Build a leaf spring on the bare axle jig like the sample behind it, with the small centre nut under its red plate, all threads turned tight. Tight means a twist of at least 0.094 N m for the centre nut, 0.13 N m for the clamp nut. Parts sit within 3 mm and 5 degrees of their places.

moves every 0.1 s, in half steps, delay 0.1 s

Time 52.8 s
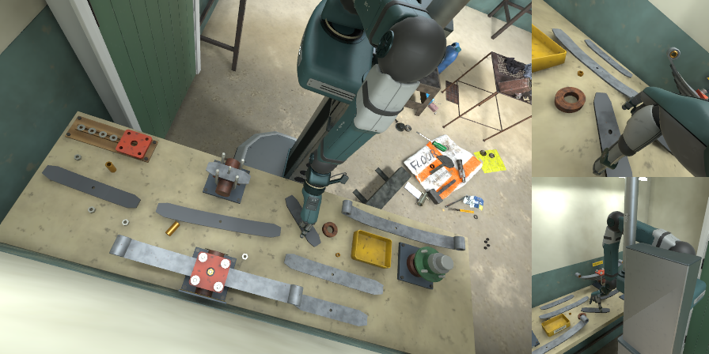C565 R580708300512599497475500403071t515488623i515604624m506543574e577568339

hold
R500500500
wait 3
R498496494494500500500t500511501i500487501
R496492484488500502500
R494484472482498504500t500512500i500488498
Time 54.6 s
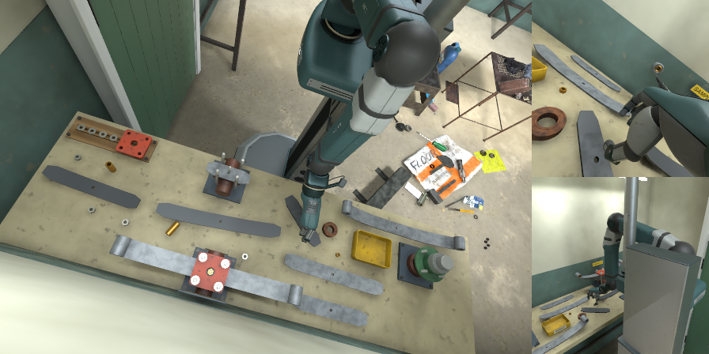C565 R577703291510597478476481405037t516511620i515583621m506544574e576570339

hold
R500500502t500499500
R502500510504500500500
R504500520510500498500
R506498526516500498500
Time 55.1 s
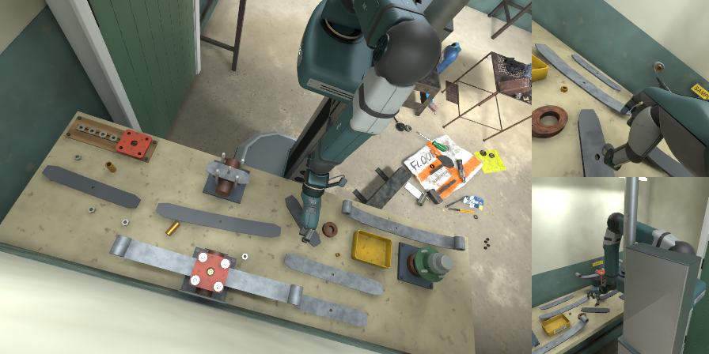C565 R578703292510597480476483405043t515507619i515586620m506544574e576570339

R508498528518500498500
R509498530520500498500
R509498530520500498500
R509498532520500498500
R507500530520500498500
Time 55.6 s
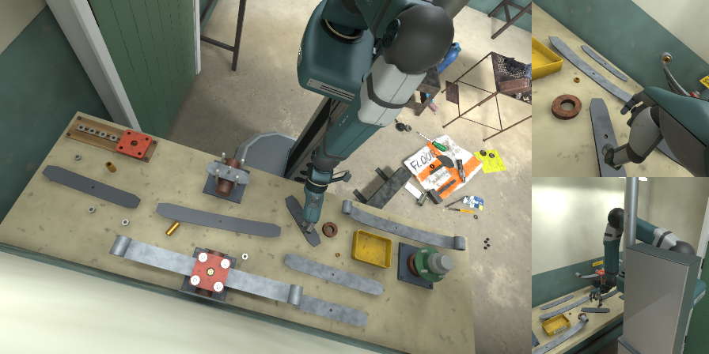C565 R580703300513599496475499403043t515507619i515586620m506544574e577564340

R507500530522500498500
R509500530520500498500
R508498526518500498500
R506498522516500500500
R502498512
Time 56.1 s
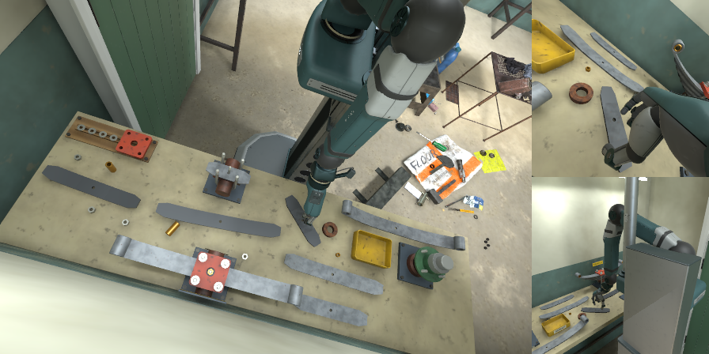C565 R582703308515598513475517405043t515507619i515586620m506544574e578560342

R502500506
R500500502500500500500
R500500500
hold
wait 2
R502514500
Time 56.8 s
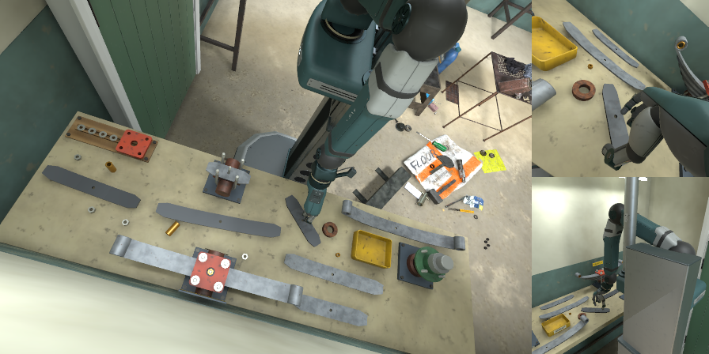C565 R582703310515598516476519405043t515507619i515586620m506544574e578559342

R502528500
R502536500
R500536500
R500530502
R500522502
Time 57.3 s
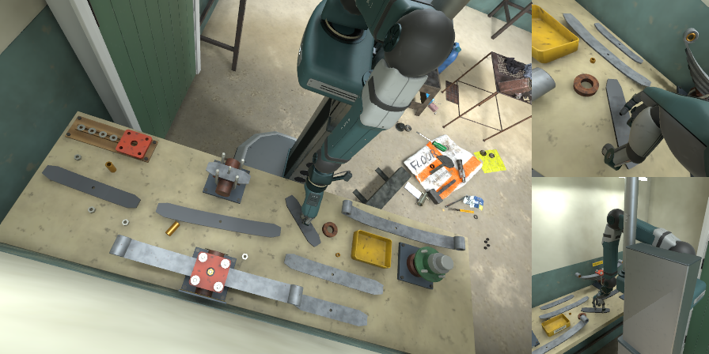C565 R582710309515598516476519405043t515507619i515586620m506544574e579565340

R500512500
R500508502i500502500
R494506504
R486506506504500502500i499504501
R478506508i499504501
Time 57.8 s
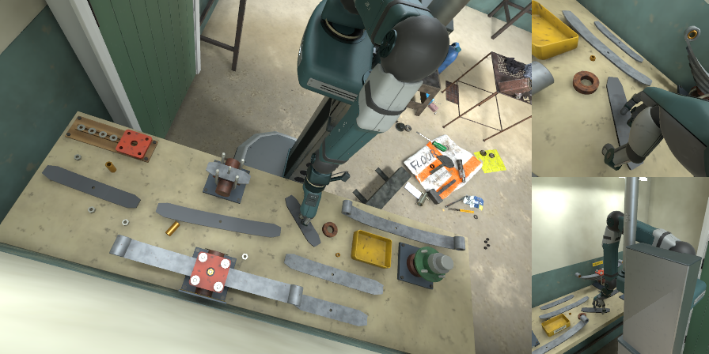C565 R582712309514598515476518405042t515507619i516584619m506544574e578568339

R472506510504500502500
R472506510504500502500i498504501
R476506508504500502500
R484508506
R490506504t500502497i498502500
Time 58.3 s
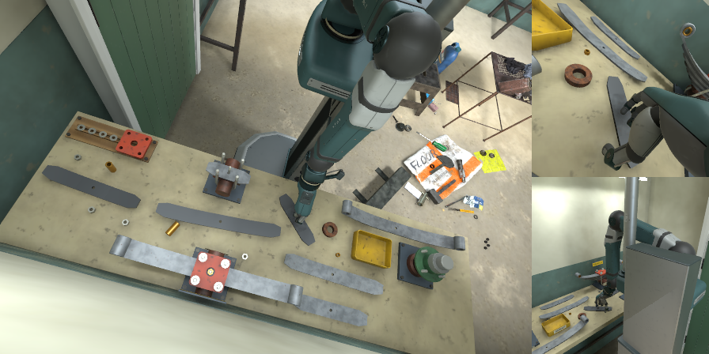C565 R576711311512598515476517405042t515507619i516586620m506544574e575567340

R494494504t500505492i499501500
R494482498500502500500
R490478482488502502500t501504493i500499500
R487482466478502502500t500502501i500494499
R487490462476502502500t501510501i502484496m500500497
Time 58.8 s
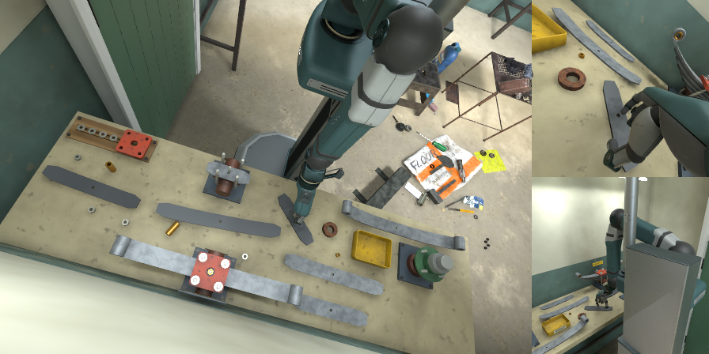C565 R575708308511599510475512404037t515513610i515586620m506544574e574565340

R489496466478502502500t500501497i500496492m500499500
R494498480486500502500t500499496i499501492m500500501
Rt500497498i500503495
Rt501507499i501493498m500500499
Rt500499500i500500498m500500501
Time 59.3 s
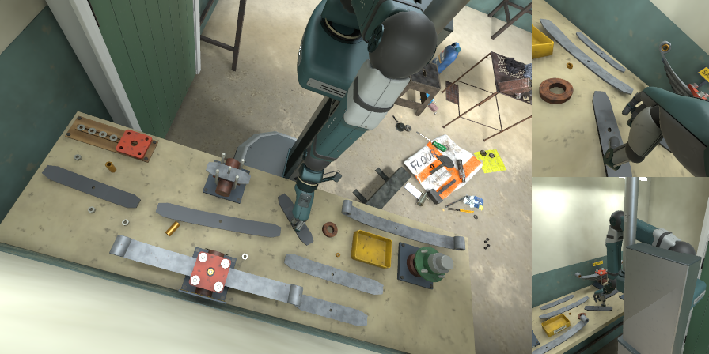C565 R573707302509600497474500403030t516516608i516579610m506544574e573567340

Ri500502498m500500501
Rt500496500m500500501
hold
hold
R500498500500496502500t500495508i499509513
R502494498500490506500t500487515i499522517
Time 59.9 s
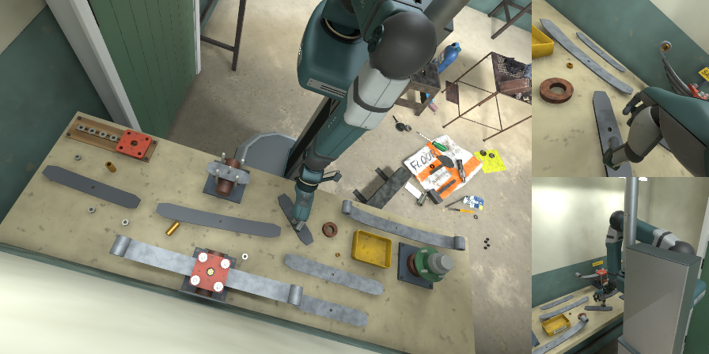C565 R573707302509600497474500403031t516515608i516579608m506543575e573568340

R504488496500484512500t499475513i500524511
R504484496502478514500
R504486496502480514500t501488501
R502490498500486510500t500495499
hold
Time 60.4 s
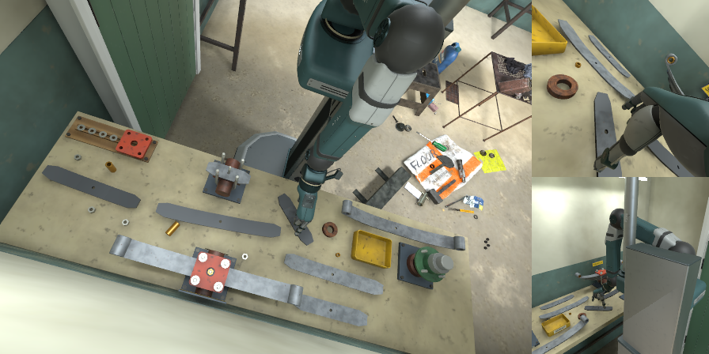C565 R573705302500600499488499401069t516489624i515604624m506543575e574565341

hold
hold
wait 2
R502514498502498502500
R502528498502496502500
R502534498
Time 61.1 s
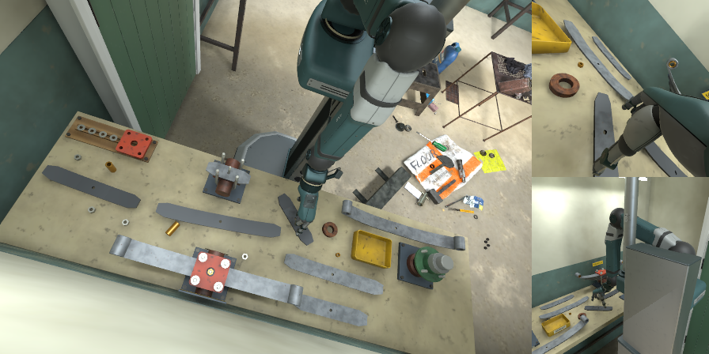C565 R573705301498600499491499400071t515487623i515604624m506543575e574565340

R502530500500498500500
R502526500500498502500
R502520500500496504500
R502512500500486510500
R502504502500478516500
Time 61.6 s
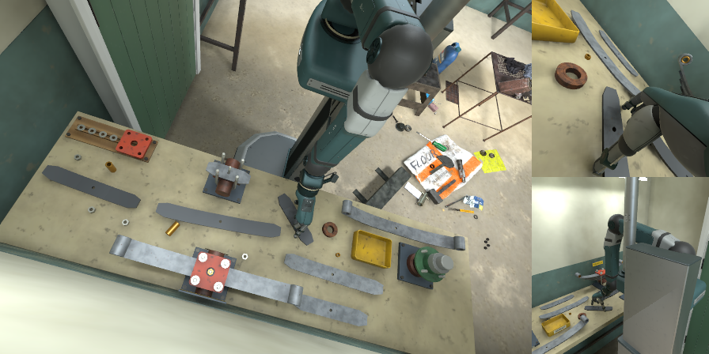C565 R574712301496600500494500400071t515487623i515604624m506543575e574572338

R504500502498472520500
R506500502498470522500
R506502502496468522500t499501500
R506502504496468524500
R506502504494470524500i501502499
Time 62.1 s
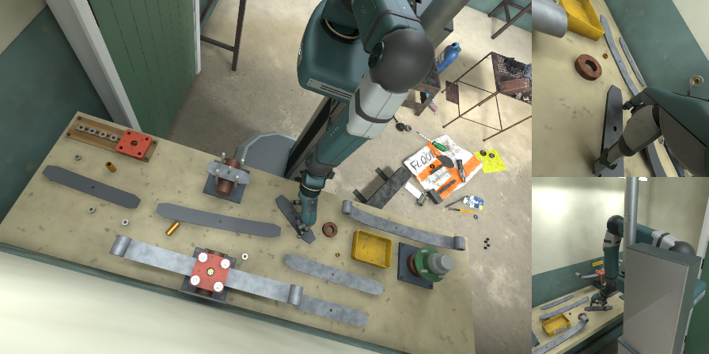C565 R574713301479598496518499402072t516487623i515604624m506543575e576573338

R506502504492470524500t498501500i501502499
R506502504490472524500i501503499
R504502504490472524500
R504502504488472524500
R506502506486474524500t499511502i501494501
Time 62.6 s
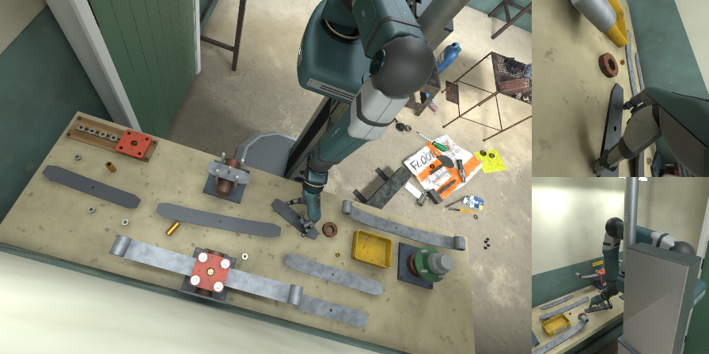C565 R574713301462591481543499410072t516488623i515605624m506543575e578576337

R504500504488484514500t500517501i501489502
R502496502494496504500t500517497i501486501
R500490500500510490500t500514492
R498486498504520480500t500513486i500494498
R498486496504524476500t501505498i500491487
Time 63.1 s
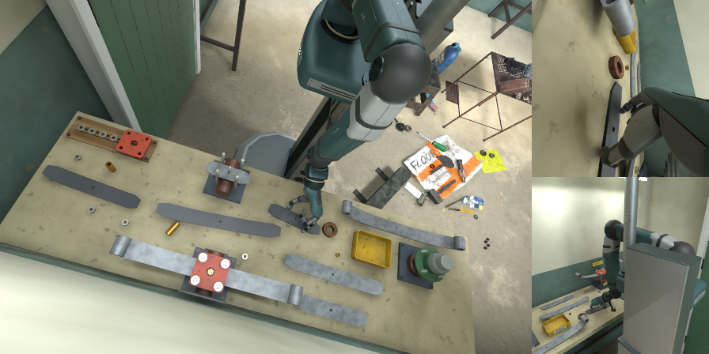C565 R574712301457585471551497414046t516506620i515591626m506543575e579578336

R498488496504526474500t500503504i500486489m500500499
R496492498506528474500t501514495i502482496m500500497
R494492498506528474500t499501492i500499493m500500499
R494494498506526476500m500500501
R494494500504526476500t499495496i499506493
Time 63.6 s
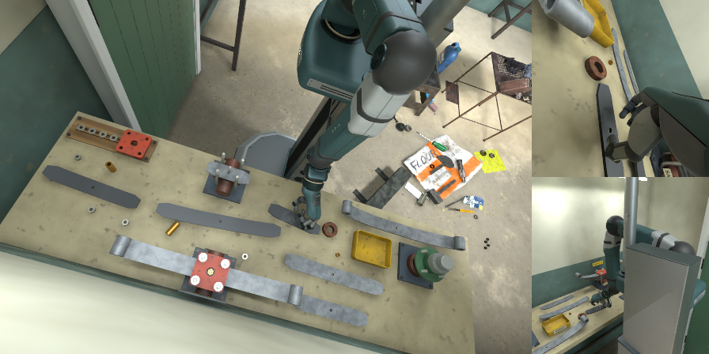C565 R574710301472594483528491404023t516520612i516573615m506543573e577573338

R494494500504528476500t500506499i500496499m500500499
R494496500504528476500t500500499i500501500m500501500
R494496500504528476500t501499499i500502499m500500501
R494496500504528476500m500500501
R494496500504528478500t500499499
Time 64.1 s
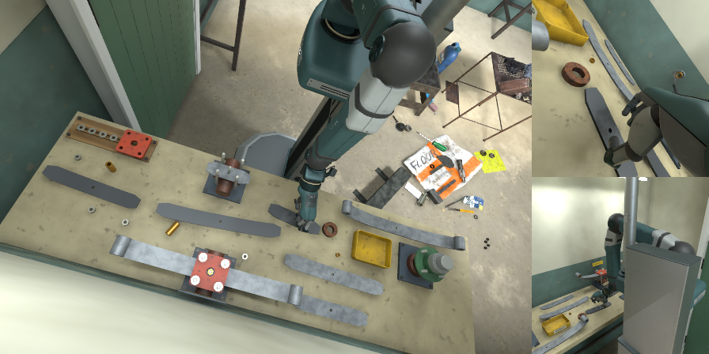C565 R573709301489599491502491400030t515516609i516578609m506544574e575570339

R494496500504528478500
R494496500504528478500
R494496500504528478500
R496498502504524482500
R496498502502518488500
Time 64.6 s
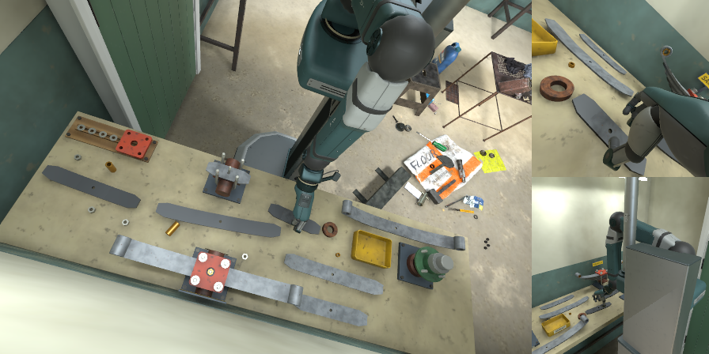C565 R573708301508600495475497403031t516515608i516579608m506544574e573569339

R498500502502510494500
hold
R500500500500500500500
hold
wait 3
R502512500500504498500
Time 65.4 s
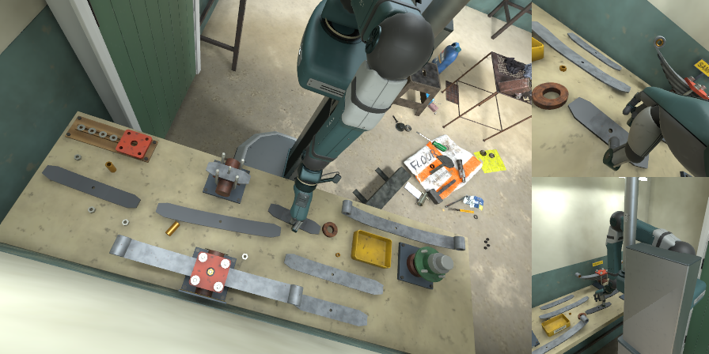C565 R572708302514599495467500405031t516515608i516579608m506544574e572568340

R504524498498506494500
R504534496498508494500
R502536496498508494500
R502532498
R500524500t501503499i501495500
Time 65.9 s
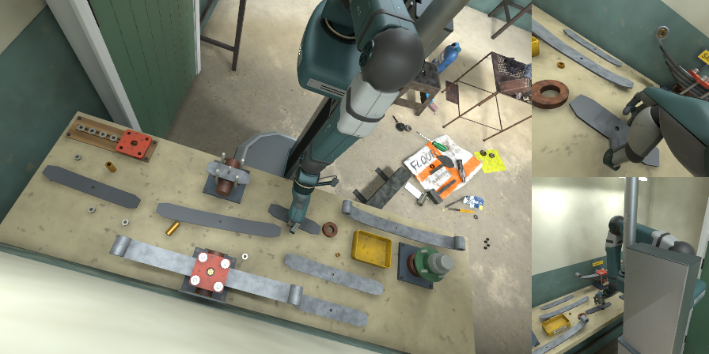C565 R573714301517598494463501407031t516515608i516579608m506544574e572575338

R500520500t501504499
R500516500
R500516502t500506500i500495500
Rt500504500i500496499
Rt501512498i502488496m500500497
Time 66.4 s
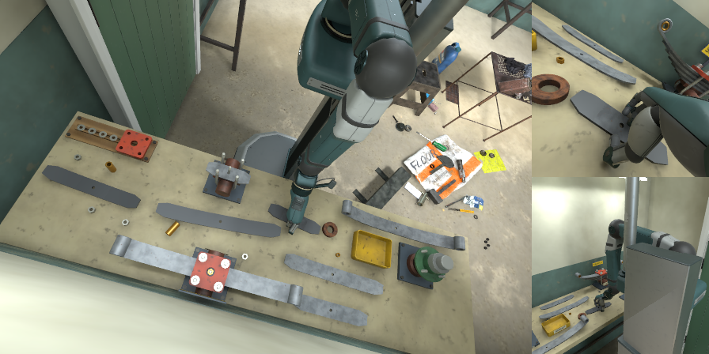C565 R573717301518598493462500408026t517518606i517575608m506544574e572578337

Rt501520495i503482493
Rt501522494i503480492m500500497
Ri503479491m500500497
R500512500m500500497
R500506500m500500497
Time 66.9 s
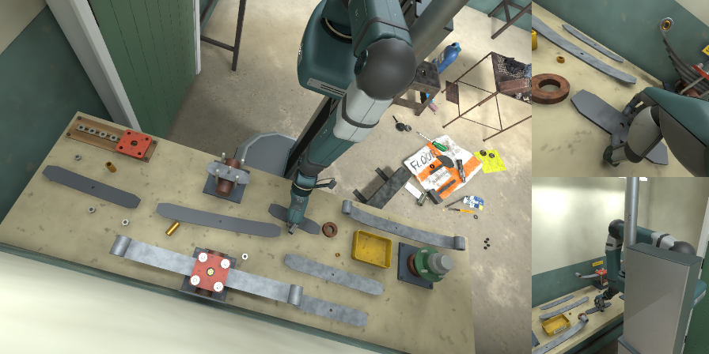C565 R573717301518598493462501407025t517519606i516574607m506544570e572578337

R500498500m500500497
R500488500
R500474500t502522493i504479491m500500497
R500452500
R504432504500498500500t502523491m500500497
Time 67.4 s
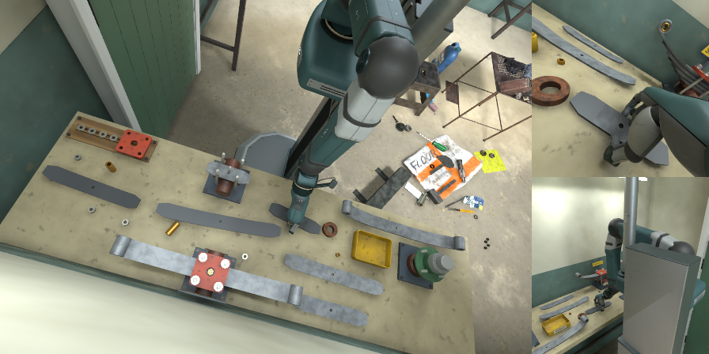C565 R573715301518598493462501407025t517519608i516573607m506544566e572576337

R518414510500494500500
R530402515500492502500
R536398519500490502500t502523490m500501499
R538398519502490502500
R538404519502490500500
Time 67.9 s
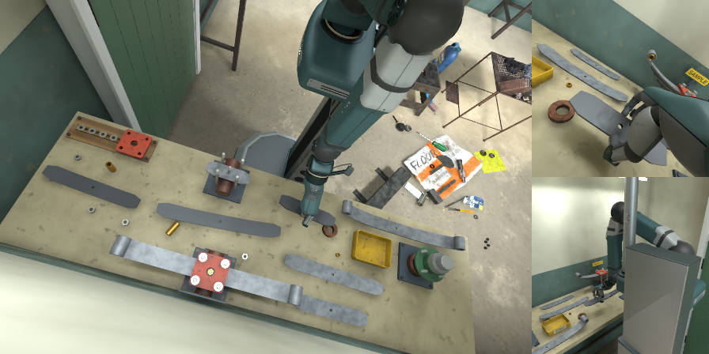C565 R578693304517598494467500406025t517519608i517573608m506544563e576555345

R536410517502490500500
R528432513500492500500
R518458508500494500500
R508482504
R504492500
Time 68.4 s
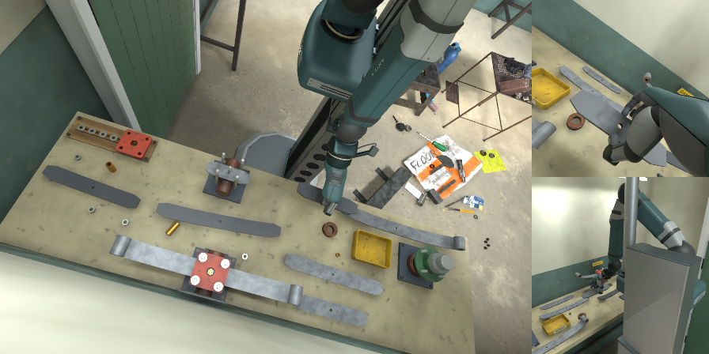C565 R586674308517598496474500403025t518519608i517573608m506545563e581537357

hold
hold
hold
B506500500
B517500500
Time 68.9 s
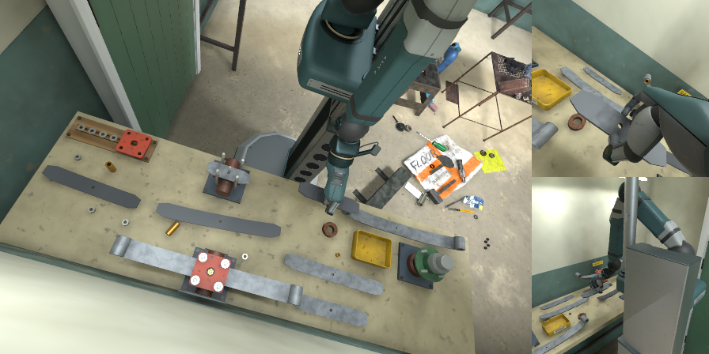C565 R586674308517598496474501403025t518519608i517573608m506545563e582536358

B530500500
B541500499
B551500499
B558500499
B564500499
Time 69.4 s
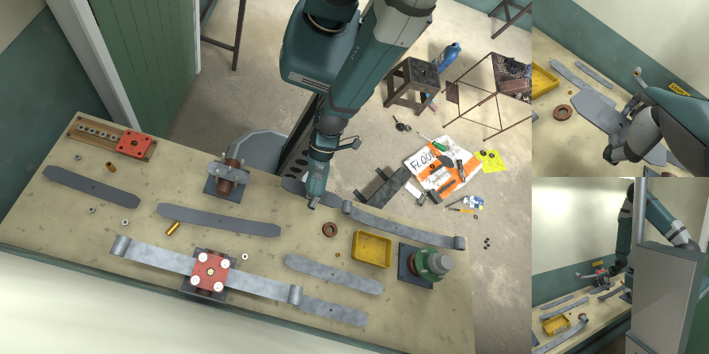C565 R570674312517598496474501403025t518519608i517573608m506545563e566536361

B568500499
B569500499
B567500499
B563500499
B558500499
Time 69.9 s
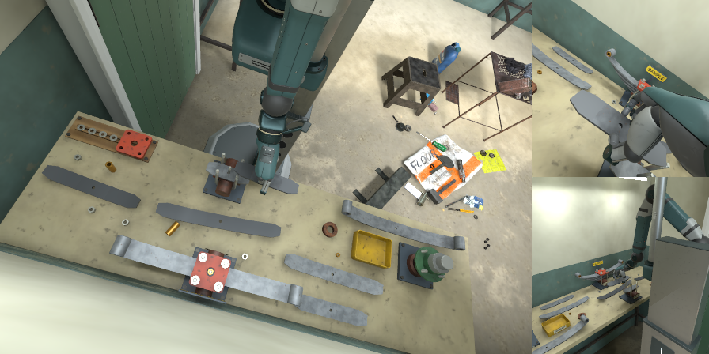C565 R536674320517598496474501404025t518519608i517573608m506545563e532536370

B550500499
B540500499
B529500500
B516500500
hold
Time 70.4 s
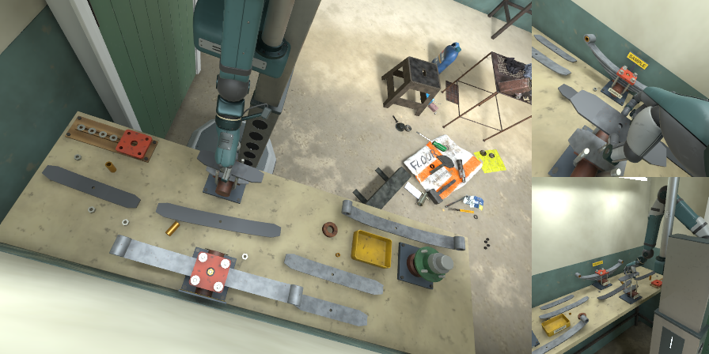C565 R513674326517598496474501404025t518519608i517573608m506545563e509536376

R502498500
hold
hold
R496498502500500500500
hold
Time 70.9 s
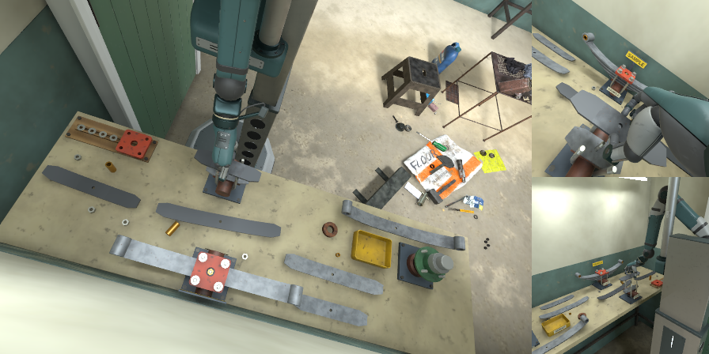C565 R512674326517598496474501404025t518519608i517573608m506545563e508536376

hold
Rt500522489i503480491
R500496500
hold
R500498502
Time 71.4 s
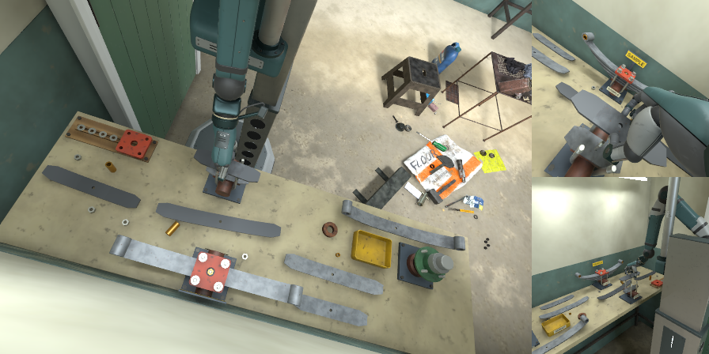C565 R512674326517598496474501404024t518520608i516574608m506545563e508536376

hold
hold
hold
hold
R498496500504498502500
R496496500506496504500
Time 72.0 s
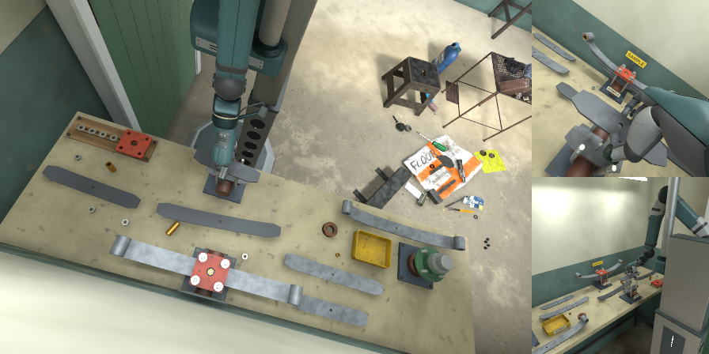C565 R512674327517598496474501404024t518520608i516574608m506545563e508536376

R494494498508494504500
R494496500508496504500
R496496500
R498496500502498502500
hold
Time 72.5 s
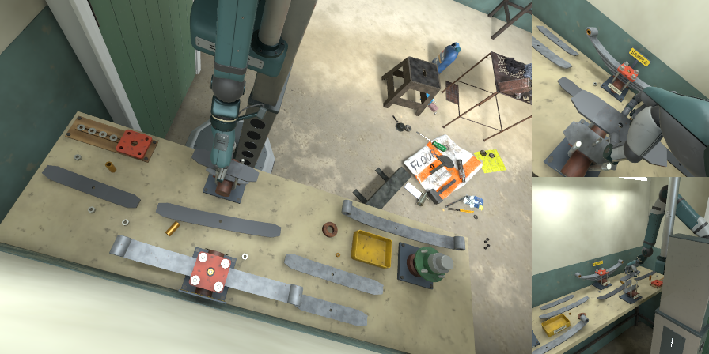C565 R511674327514599502477506403024t518520608i516574608m506545563e507535377

R500496502500500500500
hold
R500498500 B496500501
B493500501
B493500501
